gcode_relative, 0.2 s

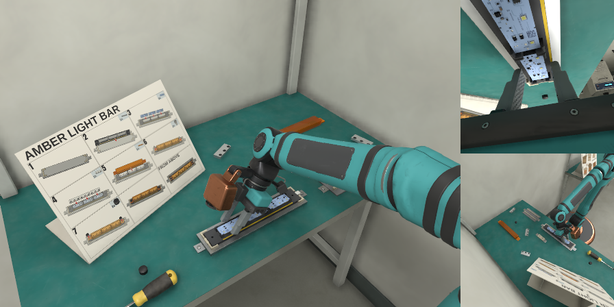R 494 44 34, 5 55 -83, -100 8 0, 38. Camera 26 399 732, 62 -47 -63, -61 -79 -1

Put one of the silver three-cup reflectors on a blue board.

G91 G1 X1.0 Y-1.5 Z10.9
